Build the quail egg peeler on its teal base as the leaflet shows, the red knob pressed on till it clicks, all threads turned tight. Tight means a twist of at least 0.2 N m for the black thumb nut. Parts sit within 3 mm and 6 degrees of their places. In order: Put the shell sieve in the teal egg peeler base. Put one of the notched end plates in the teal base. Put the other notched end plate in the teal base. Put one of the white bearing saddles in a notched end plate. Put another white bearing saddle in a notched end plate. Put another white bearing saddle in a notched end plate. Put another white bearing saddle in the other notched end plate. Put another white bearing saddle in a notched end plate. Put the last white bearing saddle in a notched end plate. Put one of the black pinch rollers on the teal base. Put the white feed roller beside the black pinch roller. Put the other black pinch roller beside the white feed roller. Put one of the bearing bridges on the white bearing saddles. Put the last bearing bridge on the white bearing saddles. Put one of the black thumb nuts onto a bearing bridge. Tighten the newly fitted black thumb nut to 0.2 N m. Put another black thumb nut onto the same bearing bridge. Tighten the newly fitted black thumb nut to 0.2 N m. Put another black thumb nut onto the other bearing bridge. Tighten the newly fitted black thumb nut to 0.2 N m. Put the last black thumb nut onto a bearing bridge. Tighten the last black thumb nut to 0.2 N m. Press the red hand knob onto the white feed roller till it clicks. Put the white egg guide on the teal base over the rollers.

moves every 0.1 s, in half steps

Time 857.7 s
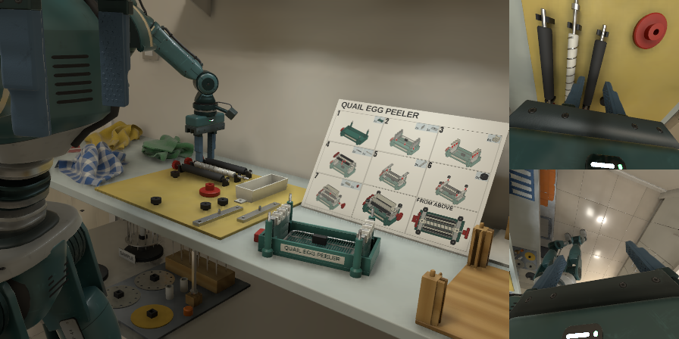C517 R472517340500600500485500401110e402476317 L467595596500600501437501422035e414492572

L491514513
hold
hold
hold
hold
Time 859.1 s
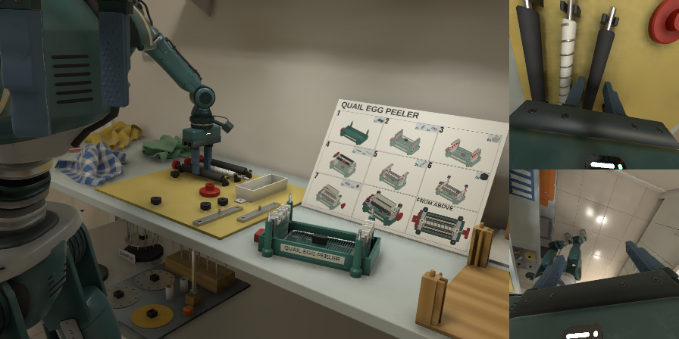C517 R473517340500600500485500401110e402476317 L465604597500600500438500421035e418496573

hold
hold
hold
hold
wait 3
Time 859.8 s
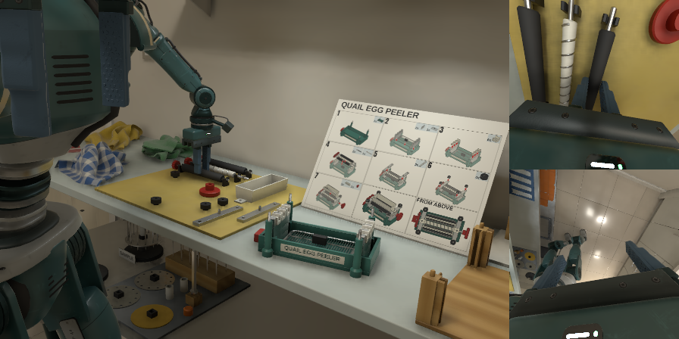C517 R473517340500600500485500401110e402476317 L465604597500600500438500421022e418496573

L503476495
L510452484
L529442458500496500500
L549446435500494500500
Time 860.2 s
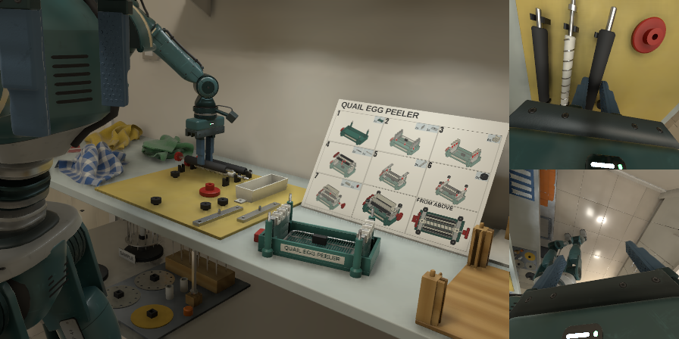C517 R472517340500600500485500401110e402476317 L469595591500600500440500420022e416492572

L557450422500494500500
L559452419500494500500
L561456418500494500500
L562458416500494500500
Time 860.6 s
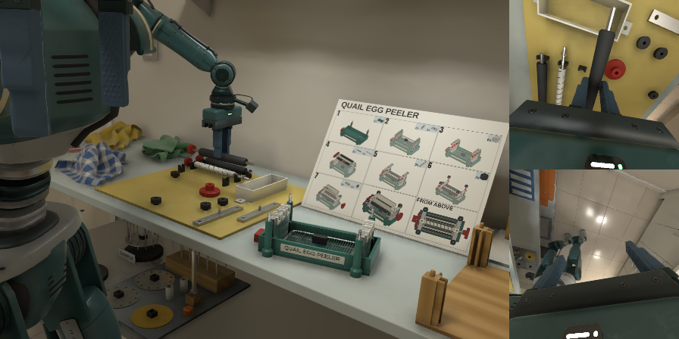C517 R472517340500600500485500401110e402476317 L482585574500600500443500418022e418490572

L560462417500494500500
L562466416497494499500
L563472413497494499500
L565476411500492500500
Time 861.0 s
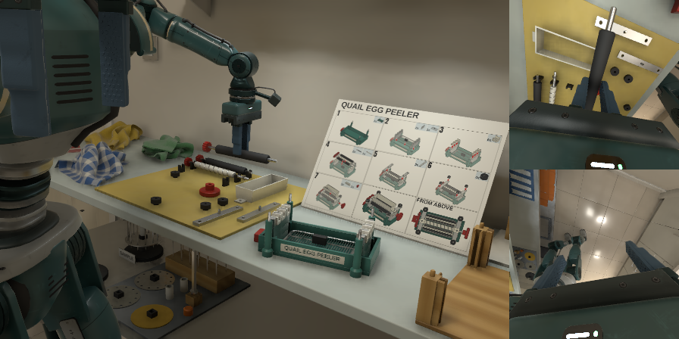C517 R472517340500600500485500401110e402476317 L496578555500600500447500415022e427495574

L565480411500492500500
L565486411499494498500
L566492410499494498500
L565496411500492500500
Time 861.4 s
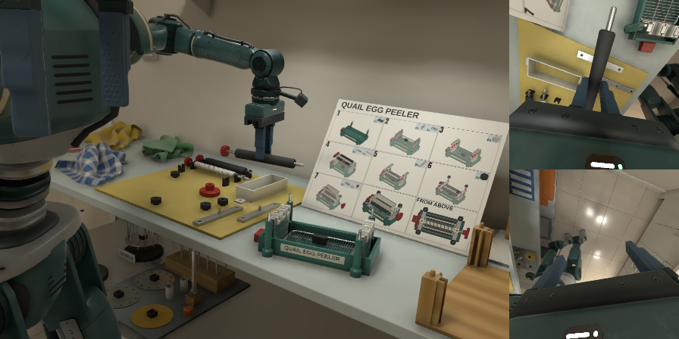C517 R472517340500600500485500401110e402476317 L510575536500600501452500412022e444509575

L565502411500492500500
L565506411500494500500e599564461
L564512409499494498500
L565516411499494498500
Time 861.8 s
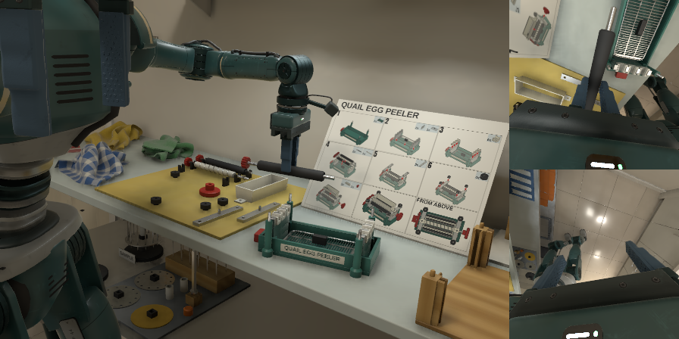C517 R473517340500600500485500401110e402476317 L524577517500600501456501410022e465524567

L563522412500494500500
L561524414500494500500
L558526417499494498500
L551526428499494498500
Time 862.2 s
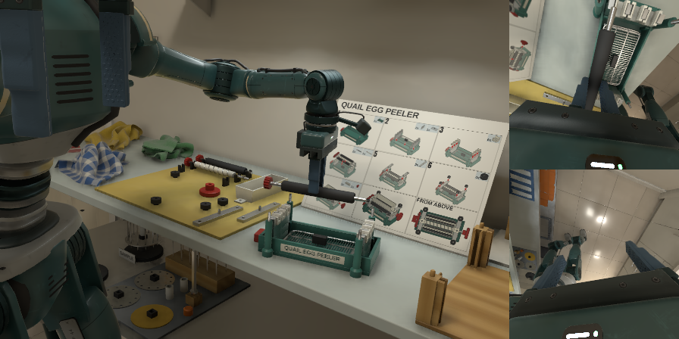C517 R473517340500600500485500401110e402476317 L537583498500600501460501408022e483533552

L532528455
L514526483
L504516499
hold
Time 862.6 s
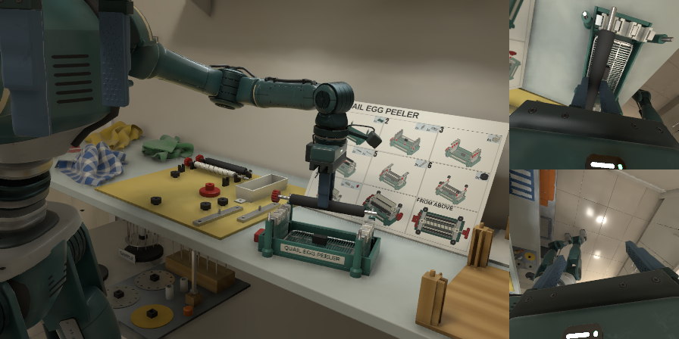C517 R473517340500600500485500401110e402476317 L540587494500600501461501408022e487537546

hold
hold
hold
L496506501498500501500
L496512499
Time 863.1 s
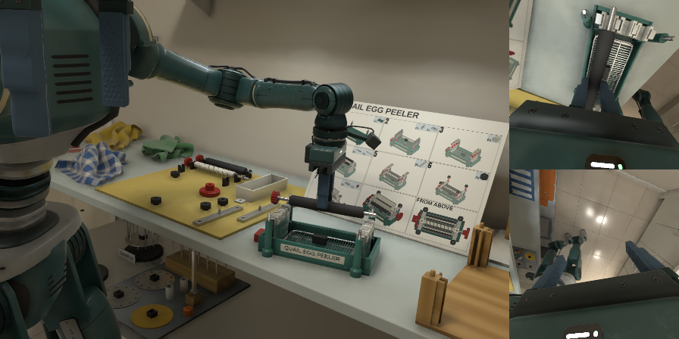C517 R473517340500600500485500401110e402476317 L540588494500600500461500408022e486537546

L497512499497502499500
L500510500
L501512502500500500500
L500514500
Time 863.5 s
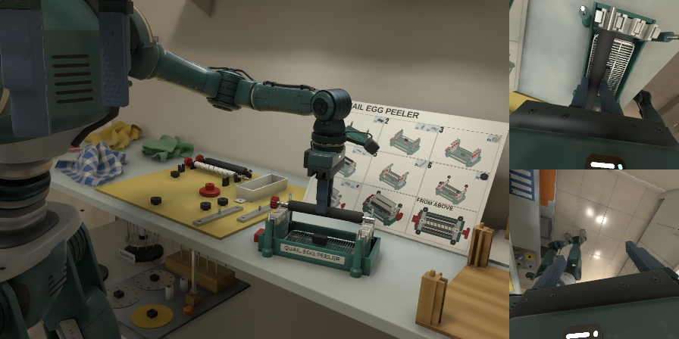C517 R473517340500600500485500401110e402476317 L540591494500600499461499408022e486538547

L500518500
L500520500
L500514500
hold
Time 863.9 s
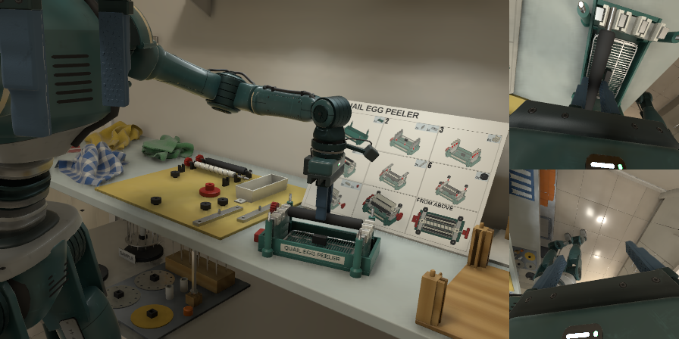C517 R472517340500600500485500401110e402476317 L540594494500600500461500408022e485539546

hold
L498502501500500500510
L500502500500500500506
L500502500
hold
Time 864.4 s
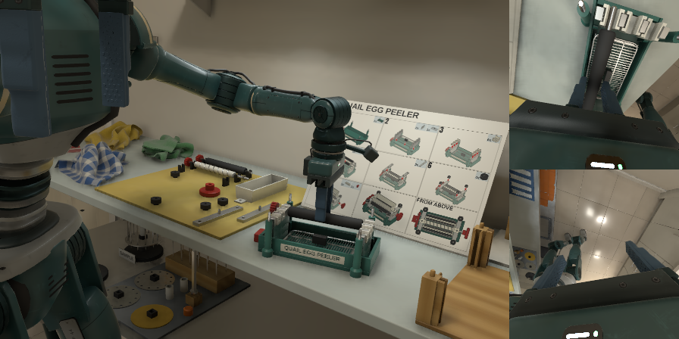C517 R473517340500600500485500401110e402476317 L540594494500600500461500408028e485539546

hold
hold
L499476503
L493452511
L477446541500502500500e477466541
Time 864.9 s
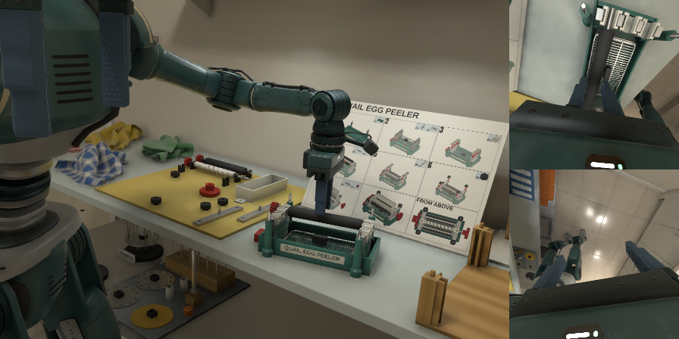C517 R473517340500600500485500401110e402476317 L539589495500600500461500408028e485538547

L459456571500506500500
L450464589500506500500
L447468592500506500500
L445472592500506500500
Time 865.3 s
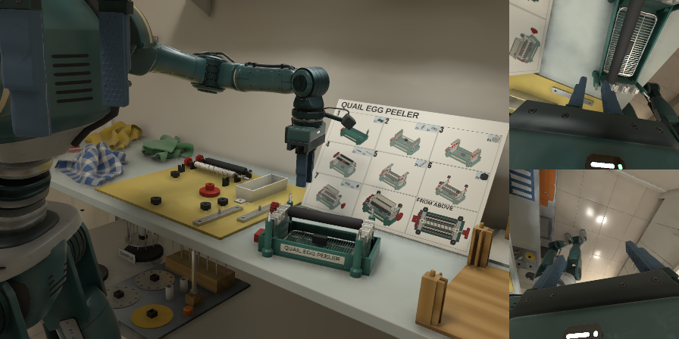C517 R473517340500600500485500401110e402476317 L529581513501600499457500410028e472529562

L445474594501506502500
L445478594501506502500
L445484594500508500500
L444490597500508500500
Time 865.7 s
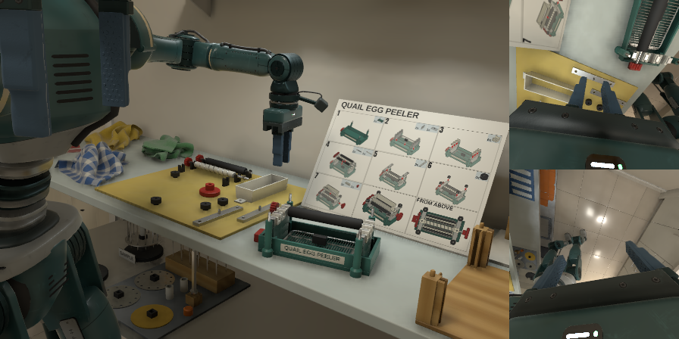C517 R473517340500600500485500401110e402476317 L519576530500600499453500412028e453516573

L444494595501506502500
L444500595501506502500
L444506595500506500500e421440503
L444510597500506500500e434452497
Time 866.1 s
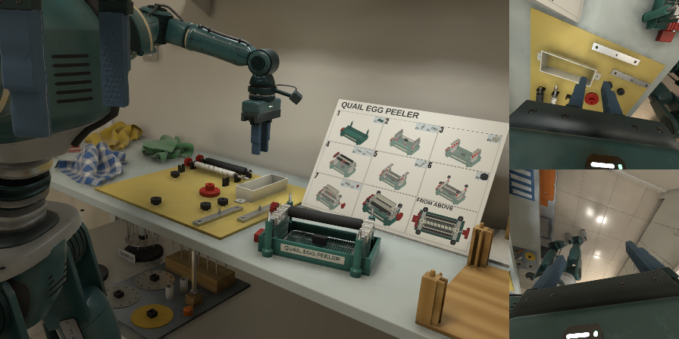C517 R473517340500600500485500401110e402476317 L505576554500600499448500414028e435502575

L444514595501506502500
L445520594501508502500
L445524594500508500500
L445530592502506499500
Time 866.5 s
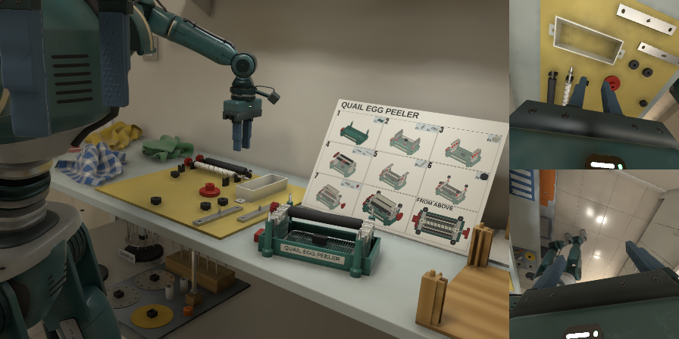C517 R473517340500600500485500401110e402476317 L493580574500600499444499417028e425494574

L445534592502506499500
L446536590500506500500
L447538587501506502500
L449540587503506501500
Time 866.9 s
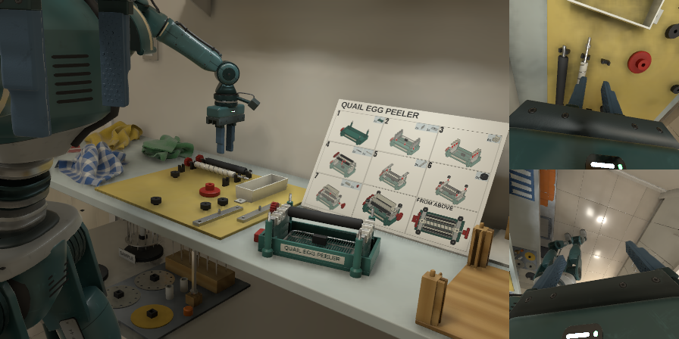C517 R473517340500600500485500401110e402476317 L481588594500600499440499420028e421493573

L452540582502506499500
L464534559500506500500
L481528533
L491516513
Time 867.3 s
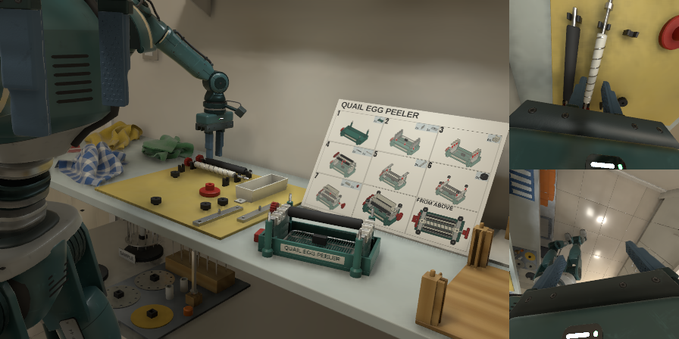C517 R472517340500600500485500401110e402476317 L473596607500600499437499422028e423496574

L499506503
hold
hold
hold
L502518499502500499503
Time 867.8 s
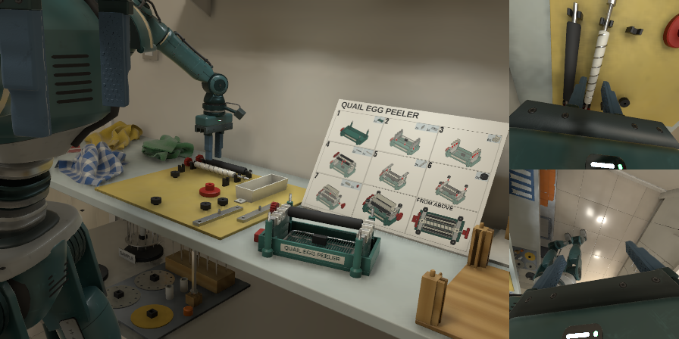C517 R473517340500600500485500401110e402476317 L473596607500600499437499422028e423497574

L502536499502498499500
L502538499
L500530500
L500516500
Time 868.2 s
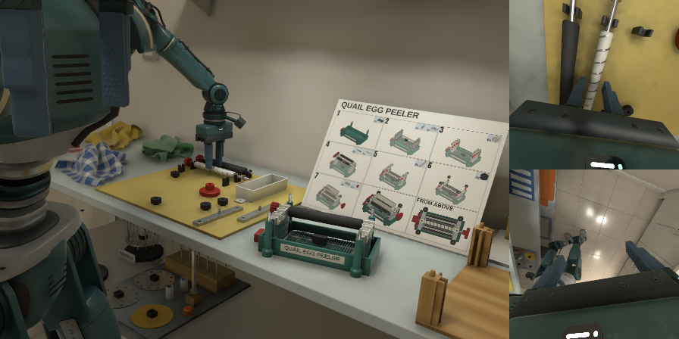C517 R473517340500600500485500401110e402476317 L473604607500600500438500421031e426500575

L500506500
hold
L500500500
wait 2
L500500500500500500469
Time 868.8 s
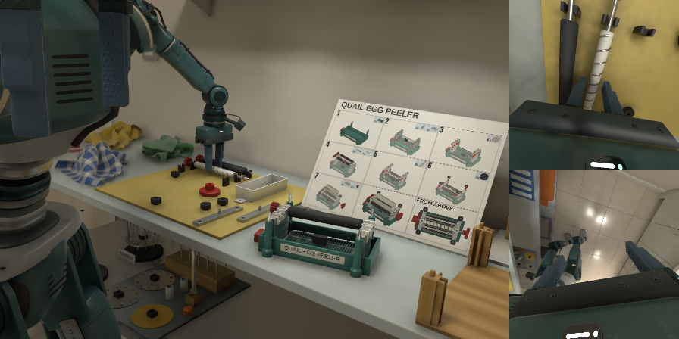C517 R473517340500600500485500401110e402476317 L473604607500600500438500421031e427500575

hold
hold
hold
hold
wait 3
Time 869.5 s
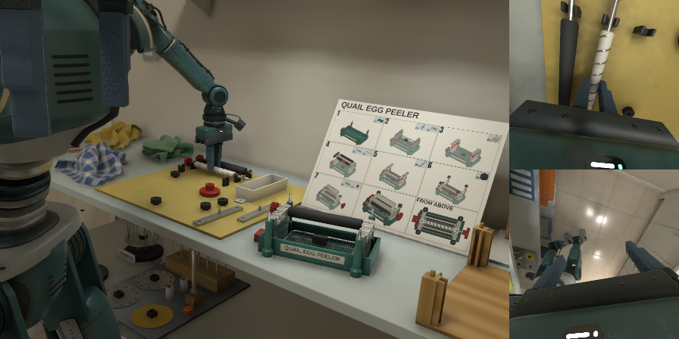C517 R473517340500600500485500401110e402476317 L473604607500600500438500421017e427500575

L499474498
L504448492
L517434467503498497500
L534434439506496494500e465464488
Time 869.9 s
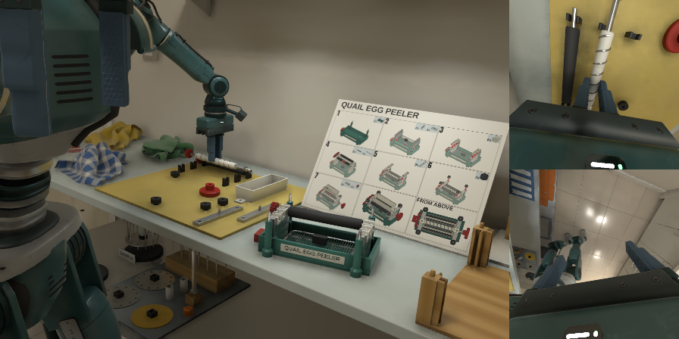C517 R472517340500600500485500401110e402476317 L475596604501600501439501421017e423495574

L545444421510496493500e474468489
L548454412510494493500
L549460409510494493500
L549462409510494491500
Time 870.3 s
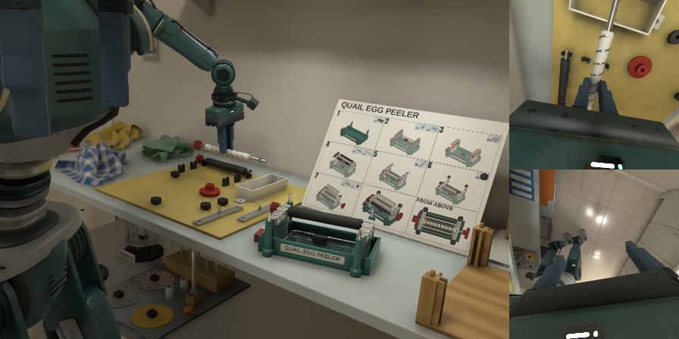C517 R473517340500600500485500401110e402476317 L485585586506599510442511419017e419489572

L549464409510494491500
L549468407510494493500
L551472407510494493500
L552476404510494493500
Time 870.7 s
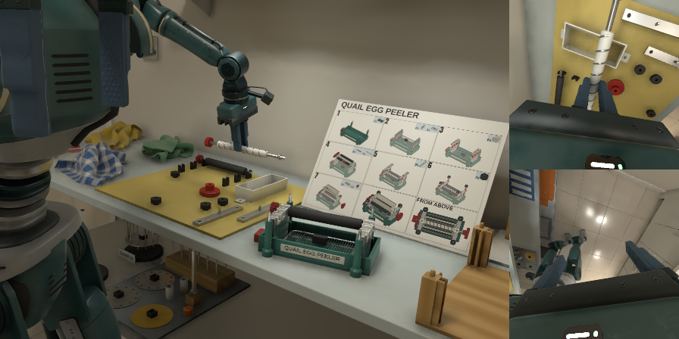C517 R472517340500600500485500401110e402476317 L495578566511598519446522418017e424491573

L552480404510494493500
L552484404512492492500
L552490404512492492500
L554494404512494492500
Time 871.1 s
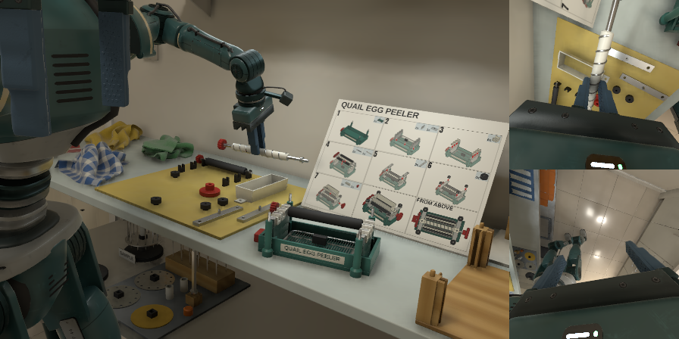C517 R472517340500600500485500401110e402476317 L507574546515595528452532418017e441505575

L552500404510494493500
L552504404512494492500
L550508405512494492500e613594438
L550512403513494494500e610576424
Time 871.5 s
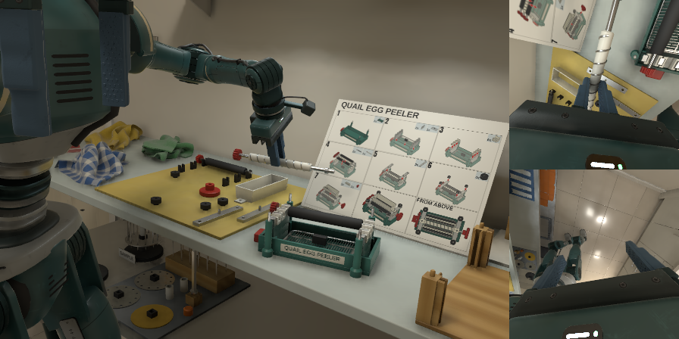C517 R473517340500600500485500401110e402476317 L517574528519591536457541419017e465528566

L550516403513494494500e606552415
L548522404513494494500e599522413
L548524406513496494500e594498410
L549524407511496495500e584488407
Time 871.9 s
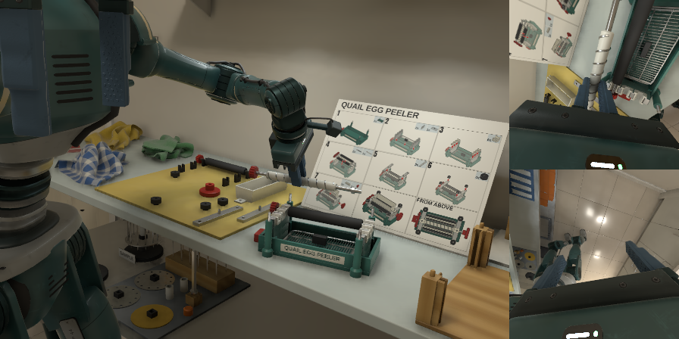C517 R473517340500600500485500401110e402476317 L529579504521586547463552423017e487534547

L546526412511496495500e574480406
L540526421509496495500e560476410
L526526450505498496500e538476440
L511526480501500497500e517482474
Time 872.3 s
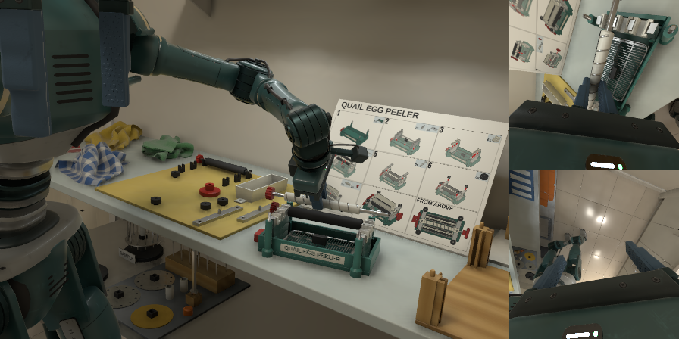C517 R473517340500600500485500401110e402476317 L538585489522581554468558426017e500530529

L501516497e505492494
hold
hold
hold
hold
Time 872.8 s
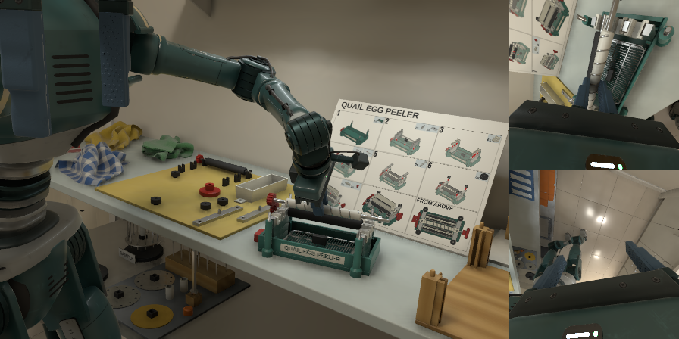C517 R473517340500600500485500401110e402476317 L538587488523581554468558425017e501529528

L499508498503498501500
L499514496e507494487
L499514496e507488489
L499510498e505490494
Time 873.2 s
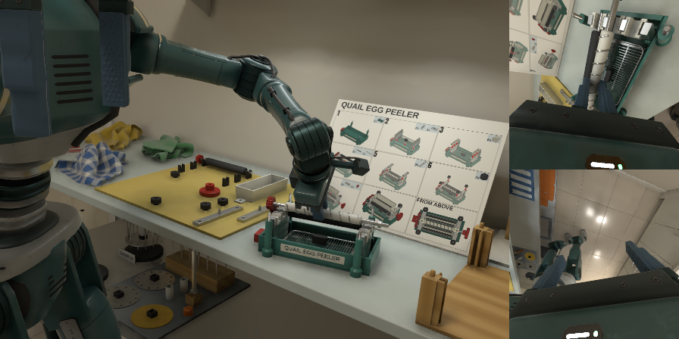C517 R473517340500600500485500401110e402476317 L538589488522581555468559426017e502528526

L497512499
L500514500
L500520500
L500522500
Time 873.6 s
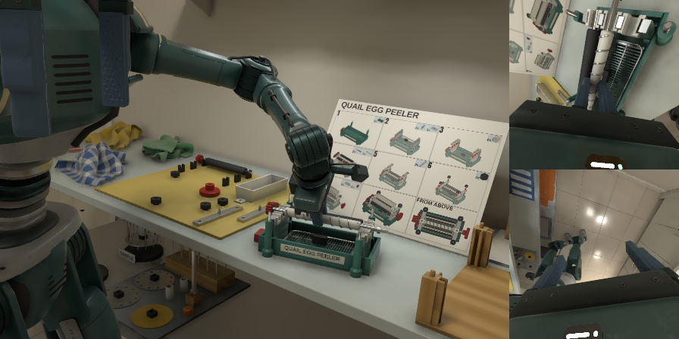C517 R473517340500600500485500401110e402476317 L538593488521581555468559426017e502529526

hold
L499504498
hold
hold
L500502500498500501510
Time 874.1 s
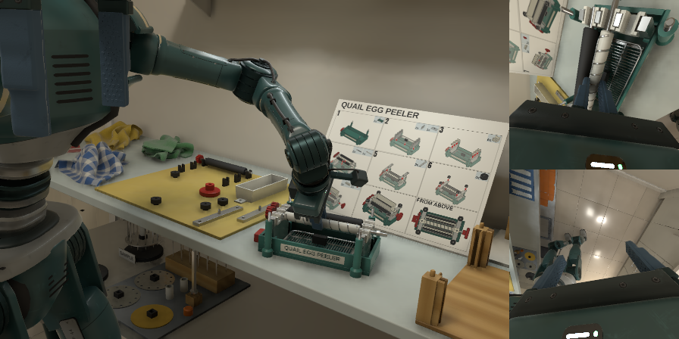C517 R472517340500600500485500401110e402476317 L538594488522580555469559426017e502530525

L500502500498500501506
hold
L500500500
hold
hold
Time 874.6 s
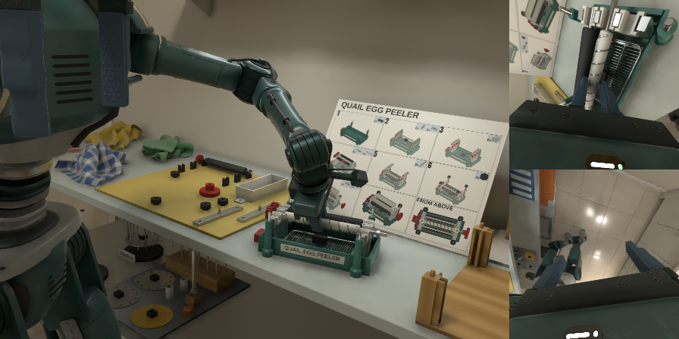C517 R472517340500600500485500401110e402476317 L538595488521581555469559425023e501530525

L494480487
L485460479e510474491
L476446503496504501500e504440520
L464446540493504504500e487432559
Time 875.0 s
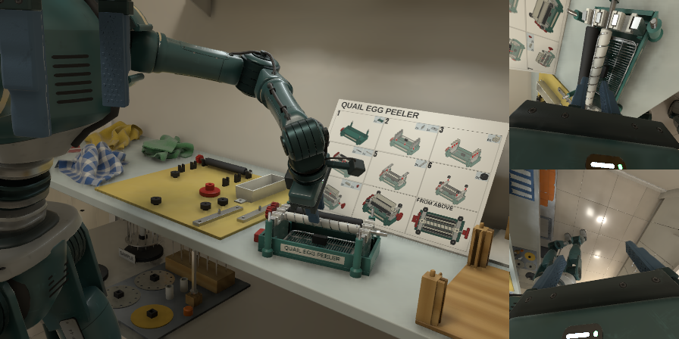C517 R473517340500600500485500401110e402476317 L535587486522581554467558425023e502523526

L460456573489504505500e464450587
L461470590489506505500e443468606
L463476597489506505500
L463476597490504507500
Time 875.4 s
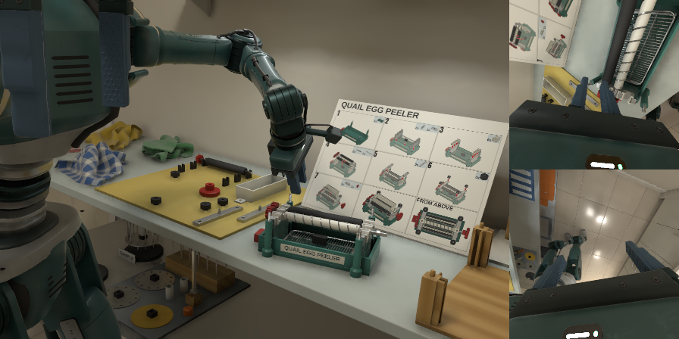C517 R473517340500600500485500401110e402476317 L526580504521586546462550422023e491515548

L463478597490504507500
L463482597489506505500
L463488597489506505500
L463490597489506505500
